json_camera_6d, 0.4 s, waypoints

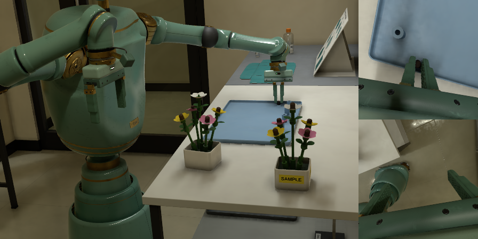R -173 -23 1246, 8 94 33, -42 33 -85, 110. L 404 -79 2060, 3 100 9, -97 1 23, 12. Base. Camera 1457, -8 -94 -33
{"right": {"position": [-0.173, -0.023, 1.246], "rotation": [0.903, 0.073, -0.423, -0.422, 0.328, -0.845], "gripper": 0.110}, "left": {"position": [0.404, -0.079, 2.060], "rotation": [-0.232, 0.090, -0.969, -0.972, 0.010, 0.234], "gripper": 0.012}, "base": [0.000, 0.000, 0.000]}

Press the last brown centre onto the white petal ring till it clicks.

{"right": {"position": [-0.173, -0.023, 1.246], "rotation": [0.903, 0.072, -0.423, -0.422, 0.328, -0.845], "gripper": 0.110}, "left": {"position": [0.403, -0.084, 2.058], "rotation": [-0.232, 0.091, -0.968, -0.972, 0.013, 0.235], "gripper": 0.000}, "base": [0.000, -0.001, 0.000]}
